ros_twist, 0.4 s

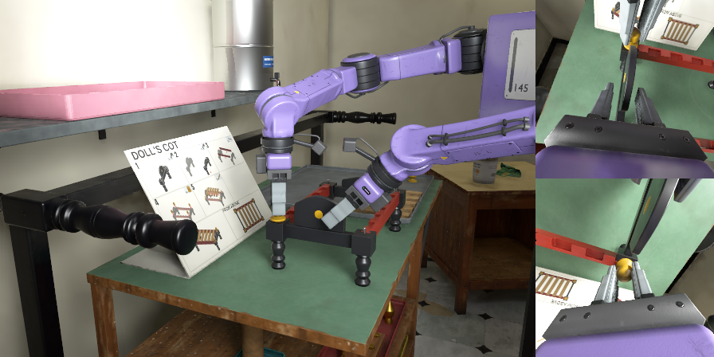R 637 -238 901, 0 0 -100, 41 91 0, 26. L 562 -137 897, 42 -57 -71, -80 -60 1, 40. Base. Camera 1085 597 1204, -44 -86 -25, -89 46 -1

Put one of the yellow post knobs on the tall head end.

right_twist: {linear: {x: 0.000, y: -0.001, z: -0.002}, angular: {x: 0.01, y: 0.00, z: 0.00}}
right_gripper: {position: 0.000}
left_twist: {linear: {x: 0.001, y: -0.002, z: 0.000}, angular: {x: 0.00, y: 0.00, z: 0.02}}
left_gripper: {position: 0.000}
cmd_vel: {linear: {x: 0.000, y: 0.000}, angular: {z: 0.000}}
